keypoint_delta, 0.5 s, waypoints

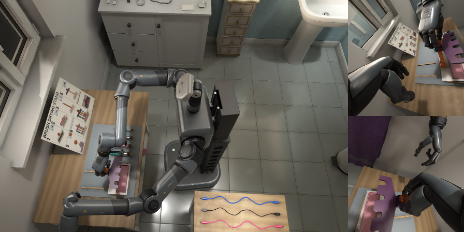R -379 1364 350, 0 100 1, -54 1 -84, 22, tips 16 28 123, 25 67 125, 6 65 124, -13 40 64. L -477 1320 169, 1 100 1, 53 0 -85, 46, tips 17 -15 124, 26 -78 125, 6 -78 125, -13 -40 66. Base. Camera 1597, -1 90 44, 100 1 0

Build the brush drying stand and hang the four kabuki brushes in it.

R499501499503500462495499536t502513496i499492498m500493497r500500496 L500500500502500496498500503t500500500i500501500m500501500r500500499 B500500500
